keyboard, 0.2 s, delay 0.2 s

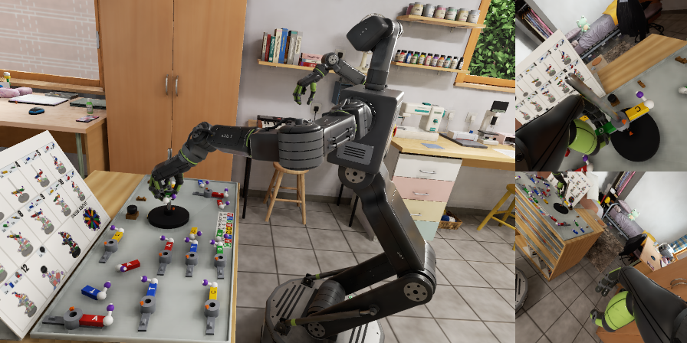R 247 239 1538, 0 100 0, -95 1 -30, 32, tips 15 23 124, 24 70 126, 6 70 125, -10 40 66, -21 39 60. L -213 441 843, -1 100 6, 100 1 9, 11, tips 15 -33 124, 23 -59 125, 6 -59 125, -10 -43 56, -22 -42 51. Base. Camera 547, 4 37 93, 99 -11 0

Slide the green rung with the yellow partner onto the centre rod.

L> f16 s1 i2 x11
